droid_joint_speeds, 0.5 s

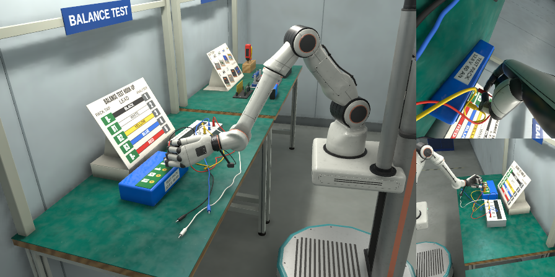R joints -27 32 119 28 -59 -74, 743 247 114, 92 -34 -21, 34 94 -3, 0, tips 24 52 155, 26 77 157, 9 64 89, -15 61 79, -32 60 72. Torso joints 467. Base. Camera 229 1411 756, 26 -87 -42, -96 -26 -5

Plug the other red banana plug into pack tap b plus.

[0.00, 0.02, 0.00, 0.00, -0.02, 0.01, 1.00, 0.000, 0.000, 0.000, 0.002, -0.002, -0.002, 0.000, 0.000, 0.000, 0.000, 0.000, 0.000, 0.000, 0.000, 0.000, 0.000, 0.000, 0.000, 0.000]
